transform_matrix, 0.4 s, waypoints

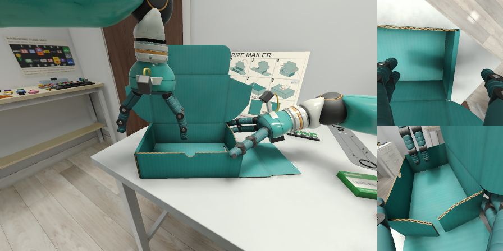R 503 -119 59, 11 93 -35, 97 -18 -17, 126, tips 0 -92 136, 12 70 146, -12 67 147. L 490 63 95, 0 10 -100, 4 99 10, 126, tips 0 73 145, 12 -72 147, -12 -71 147. Base. Head -3 27. Camera 200 -5 251, 89 -5 -45, -5 -100 0
right matrix: 0.224 0.968 0.110 0.503 0.324 -0.181 0.929 -0.119 0.919 -0.173 -0.355 0.059; gripper: 0.126; thumb: 0.000 -0.092 0.136; index: 0.012 0.070 0.146; middle: -0.012 0.067 0.147
left matrix: -0.999 0.036 0.000 0.490 0.036 0.995 0.095 0.063 0.004 0.095 -0.995 0.095; gripper: 0.126; thumb: 0.000 0.073 0.145; index: 0.012 -0.072 0.147; middle: -0.012 -0.071 0.147
base: 0.000 0.000 0.000
head: -0.052 0.471

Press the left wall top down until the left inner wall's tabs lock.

right matrix: 0.216 0.970 0.110 0.502 0.327 -0.179 0.928 -0.119 0.920 -0.165 -0.355 0.054; thumb: 0.000 -0.088 0.139; middle: -0.012 0.050 0.150
left matrix: -0.999 0.035 0.001 0.496 0.035 0.990 0.136 0.058 0.004 0.136 -0.991 0.062; index: 0.012 -0.072 0.146; middle: -0.012 -0.072 0.147
